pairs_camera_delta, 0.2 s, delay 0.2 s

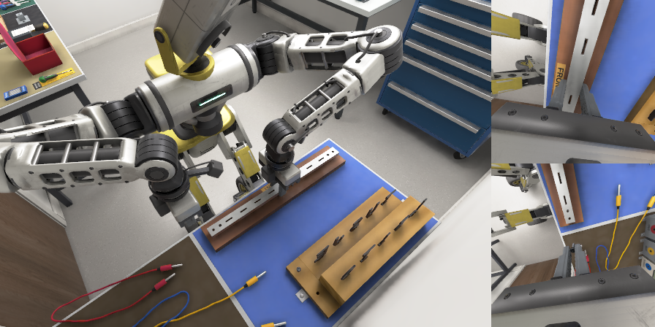R -125 117 605, 7 60 79, 56 63 -53, 9. L 90 66 776, 7 60 79, 57 63 -53, 27. Base. Camera 1439, -7 -60 -79

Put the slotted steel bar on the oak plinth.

R: position x=+0 y=+0 z=+0 grip=-9 | L: position x=+0 y=+2 z=+3 rotation rx=+0.1 ry=-0.1 rz=-0.1 grip=-27 | base forward=+0 left=+0 turn_left=+0.0
